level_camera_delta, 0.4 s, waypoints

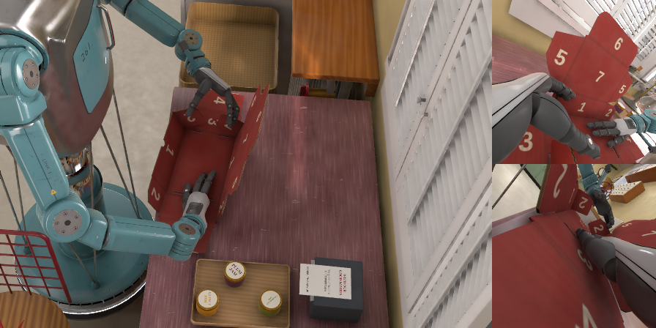R -18 1499 923, 21 92 31, 16 -35 92, 30, tips 55 104 74, 27 144 97, 4 153 102. L -8 1365 1136, -19 26 -95, -98 -7 18, 93, tips 15 7 124, 21 -98 126, 6 -102 125. Base. Camera 2224, 5 81 59, 100 -6 0

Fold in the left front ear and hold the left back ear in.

R498515497492500499497t497497506i505490510m500499501 L482513504497501489493t500498500i500499499m498504500
